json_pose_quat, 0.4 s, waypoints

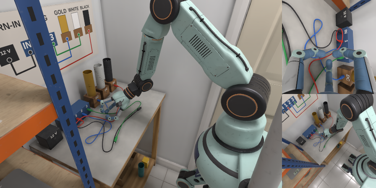R 517 42 72, 59 54 -60, 81 -43 41, 20, tips 0 -18 132, 16 9 132, -16 9 132. Base. Camera 92 530 627, 35 -74 -57, -91 -42 0
{"arm": {"position": [0.517, 0.042, 0.072], "rotation": [0.044, -0.719, -0.533, -0.443], "gripper": 0.020, "thumb": [0.000, -0.018, 0.132], "index": [0.016, 0.009, 0.132], "middle": [-0.016, 0.009, 0.132]}, "base": [0.000, 0.000, 0.000]}

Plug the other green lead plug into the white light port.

{"arm": {"position": [0.455, 0.058, 0.062], "rotation": [0.132, -0.592, -0.690, -0.395], "gripper": 0.021, "thumb": [0.000, -0.019, 0.132], "index": [0.016, 0.010, 0.132], "middle": [-0.016, 0.010, 0.132]}}
